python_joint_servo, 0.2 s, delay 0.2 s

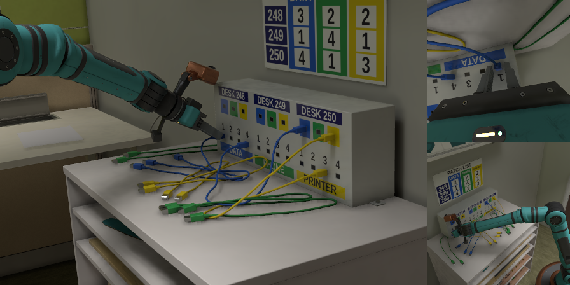R joints -21 18 93 -57 36 76, 943 214 64, 77 -23 -60, 29 96 0, 25. Camera -194 -963 436, 67 70 -24, 71 -70 -6
arm.servo_j([-0.358, 0.317, 1.628, -0.988, 0.623, 1.321])
arm.gripper.move(0.025)

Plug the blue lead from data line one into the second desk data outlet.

arm.servo_j([-0.366, 0.297, 1.634, -0.975, 0.637, 1.308])
